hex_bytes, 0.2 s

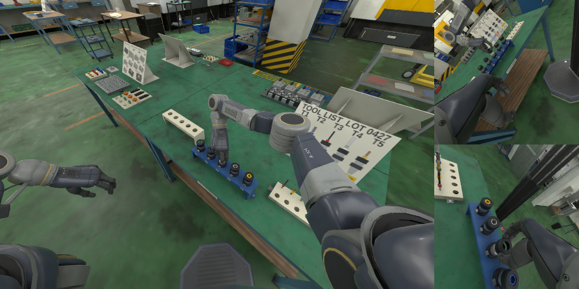R 28 550 400, 0 100 0, 6 0 -100, 34, tips 15 23 124, 24 71 125, 6 72 125, -10 43 56, -22 42 51. L -398 488 195, 0 100 0, -94 0 -34, 40, tips 15 -19 124, 24 -74 125, 7 -74 125, -10 -40 66, -21 -39 60. Base. Camera 713, 0 77 64, 100 0 0

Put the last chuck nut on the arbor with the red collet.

803802869800800800CD480080080080080080080080080080080080080080080080080080080080080094B800800800800800800800800800800800800800800800800800800
